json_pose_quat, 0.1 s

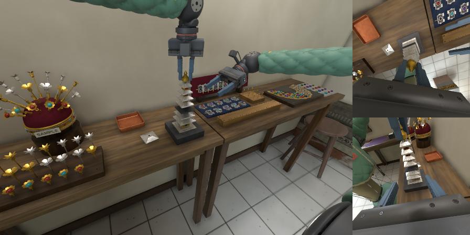R 615 -438 980, -2 91 -42, 100 2 0, 72. L 613 -300 1056, 0 0 -100, -56 -83 0, 25. Camera 140 -45 1237, 76 -35 -55, -42 -91 0
{"right": {"position": [0.615, -0.438, 0.980], "rotation": [0.384, -0.590, -0.601, -0.377], "gripper": 0.072}, "left": {"position": [0.613, -0.300, 1.056], "rotation": [0.000, -0.956, 0.292, 0.002], "gripper": 0.025}}

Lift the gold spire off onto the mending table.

{"right": {"position": [0.615, -0.439, 0.980]}, "left": {"position": [0.613, -0.300, 1.059], "rotation": [0.000, -0.956, 0.294, 0.002], "gripper": 0.000}}
